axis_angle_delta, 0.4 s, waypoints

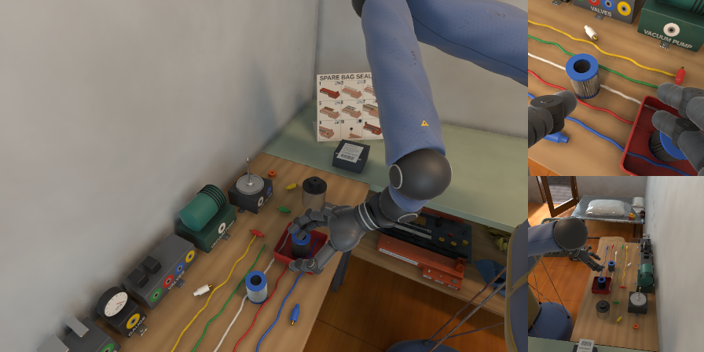R 584 164 150, 66 34 -67, 45 -89 0, 76, tips 0 -50 176, 15 49 178, -15 49 178. Camera 398 528 725, 46 -61 -64, -82 -58 -5

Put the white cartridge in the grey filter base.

position: 2.3 7.5 -5.8; rotation: 0.39 -0.78 -0.49 1.9; gripper: 7.7; thumb: 0.0 0.0 0.0; index: 0.0 0.0 0.0; middle: 0.0 0.1 0.0
